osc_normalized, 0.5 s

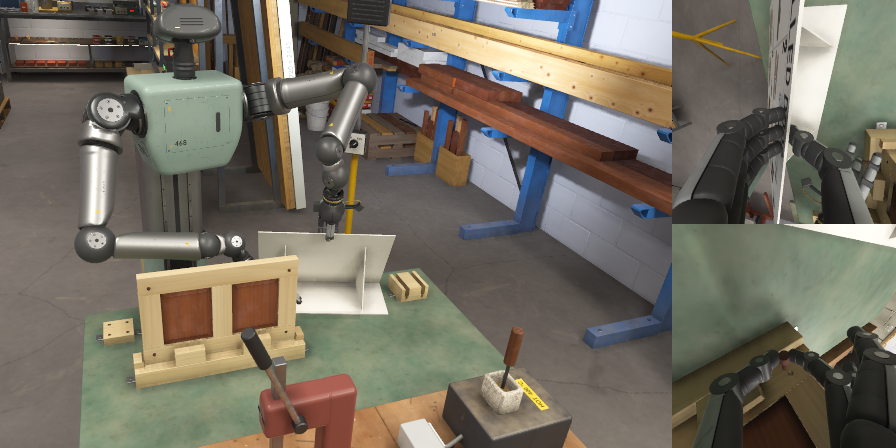R 479 63 85, 58 28 -77, 28 81 51, 7, tips 0 -13 144, 23 77 145, 0 11 146, -23 77 145. L 428 280 261, -26 17 -95, 80 -51 -31, 0, tips 0 9 145, 23 -7 146, 0 -7 146, -23 -7 146. Base. Camera 1597 -648 1033, -70 57 -44, 60 79 7

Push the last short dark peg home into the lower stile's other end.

[0.105, 0.009, 0.004, -0.031, -0.031, 0.010, 1.00, 0.000, 0.000, 0.000, 0.000, 0.000, 0.000, 0.000, 0.000, 0.000, 0.000, 0.000, 0.000, -0.001, 0.001, 0.000, 0.000, 0.000, 0.000, 1.00, 0.000, 0.000, 0.000, 0.000, 0.000, 0.000, 0.000, 0.000, 0.000, 0.000, 0.000, 0.000, 0.000, 0.000, 0.000]
